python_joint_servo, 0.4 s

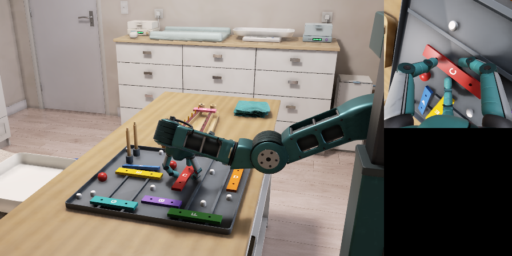R joints -94 54 50 -65 -101 -101, 201 554 806, 39 -1 -92, -92 2 -39, 48, tips 0 -33 153, 28 16 152, -28 16 152. Torso joints 497. Base. Camera -856 248 1366, 90 25 -35, 26 -97 0
arm.servo_j([-1.632, 0.946, 0.872, -1.128, -1.757, -1.757])
arm.gripper.move(0.048)
arm.move_thumb(0.000, -0.033, 0.153)
arm.move_index(0.028, 0.016, 0.152)
arm.move_middle(-0.028, 0.016, 0.152)
torso.move(0.497)
base.move(0.000, 0.000, 0.000)

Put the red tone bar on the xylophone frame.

arm.servo_j([-1.632, 0.946, 0.867, -1.127, -1.758, -1.750])
arm.gripper.move(0.023)
arm.move_thumb(0.000, -0.020, 0.152)
arm.move_index(0.016, 0.009, 0.152)
arm.move_middle(-0.016, 0.009, 0.152)
